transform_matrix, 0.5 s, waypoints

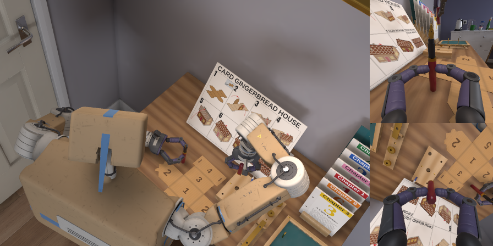R 389 -289 171, 1 1 -100, -30 95 0, 10, tips 0 -14 129, 0 13 130. L 399 -74 64, 12 -99 -3, -99 -12 0, 8, tips 0 14 129, 0 -11 130. Base. Camera -429 -382 1628, 51 20 -84, 47 -88 8
right matrix: -0.955 -0.298 0.011 0.389 -0.298 0.955 0.005 -0.289 -0.013 0.002 -1.000 0.171; gripper: 0.010; thumb: 0.000 -0.014 0.129; index: 0.000 0.013 0.130
left matrix: 0.002 -0.993 0.117 0.399 -0.032 -0.117 -0.993 -0.074 0.999 -0.002 -0.032 0.064; gripper: 0.008; thumb: 0.000 0.014 0.129; index: 0.000 -0.011 0.130
base: 0.000 0.000 0.000

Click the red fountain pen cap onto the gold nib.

right matrix: -0.955 -0.298 -0.001 0.396 -0.298 0.955 0.007 -0.100 -0.001 0.007 -1.000 0.180; gripper: 0.000; thumb: 0.000 0.000 0.121; index: 0.000 -0.008 0.116
left matrix: 0.004 -0.993 0.117 0.400 -0.032 -0.117 -0.993 -0.073 0.999 0.000 -0.032 0.063; gripper: 0.000; thumb: 0.000 0.002 0.123; index: 0.000 0.011 0.113
